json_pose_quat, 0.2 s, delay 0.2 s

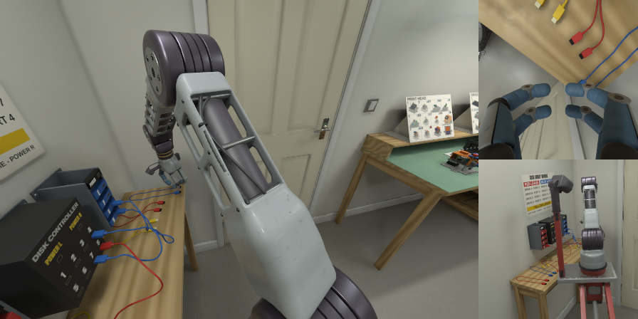R 906 -36 937, 3 -8 -100, 97 26 1, 19, tips 19 -18 130, 18 18 130, -18 18 131, -18 -18 131. Base. Camera 276 132 1414, 65 -56 -51, -65 -76 0
{"arm": {"position": [0.906, -0.036, 0.937], "rotation": [0.034, 0.610, 0.791, -0.022], "gripper": 0.019, "thumb": [0.019, -0.018, 0.130], "index": [0.018, 0.018, 0.130], "middle": [-0.018, 0.018, 0.131], "ring": [-0.018, -0.018, 0.131]}, "base": [0.000, 0.000, 0.000]}

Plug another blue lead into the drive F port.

{"arm": {"position": [0.988, -0.083, 0.885], "rotation": [0.026, 0.812, 0.582, -0.032], "thumb": [0.018, -0.018, 0.130], "index": [0.018, 0.017, 0.130], "ring": [-0.018, -0.019, 0.131]}}
